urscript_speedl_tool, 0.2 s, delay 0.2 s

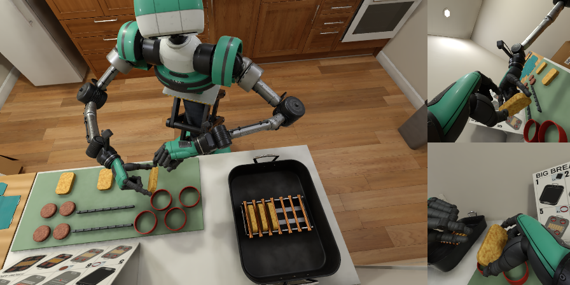R -239 674 251, 87 48 -1, 10 -21 -97, 65, tips 15 -7 124, 14 101 125, 6 45 64, -10 43 56, -22 42 51. L -186 627 282, -58 68 -44, 78 63 -6, 21, tips 15 -21 124, 15 -72 126, 6 -43 74, -10 -40 66, -21 -40 59. Base. Camera 846, -2 86 51, 100 2 0

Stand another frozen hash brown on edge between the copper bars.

speedl(in_tool([0.000, 0.000, 0.000, 0.00, 0.00, 0.00]), a=5) # right
rq_move(121) # right
set_thumb([0.000, 0.000, 0.000]) # right
set_index([0.000, 0.000, 0.000]) # right
set_middle([0.000, 0.000, 0.000]) # right
set_ring([0.000, 0.000, 0.000]) # right
set_little([0.000, 0.000, 0.000]) # right
speedl(in_tool([0.000, 0.000, 0.000, 0.00, 0.00, 0.00]), a=5) # left
rq_move(199) # left
set_thumb([0.000, 0.000, 0.000]) # left
set_index([0.000, 0.000, 0.000]) # left
set_middle([0.000, 0.000, 0.000]) # left
set_ring([0.000, 0.000, 0.000]) # left
set_little([0.000, 0.000, 0.000]) # left
set_base([0.000, 0.000, 0.00])
